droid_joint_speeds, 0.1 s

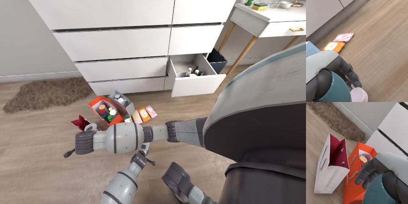R joints 62 13 -47 105 -14 -93 68, 706 11 330, 0 0 -100, 92 -39 0, 71, tips 21 12 153, 30 104 154, 6 104 155. L joints 66 19 -88 84 -1 -35 37, 443 -161 51, 1 0 -100, -53 85 0, 31, tips 22 -31 153, 30 -84 154, 5 -82 154. Torso joints 111. Camera 284 -57 1024, 36 -45 -82, -78 -62 0

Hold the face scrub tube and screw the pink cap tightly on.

[-0.02, 0.00, -0.01, -0.05, -0.01, 0.06, 0.02, 0.40, 0.000, 0.000, 0.000, 0.000, 0.000, 0.000, 0.000, 0.000, 0.000, 0.07, 0.38, 0.03, 0.71, 0.12, -0.20, 0.05, 0.86, 0.000, 0.000, 0.000, 0.000, 0.000, 0.000, 0.000, 0.000, 0.000, -0.001]
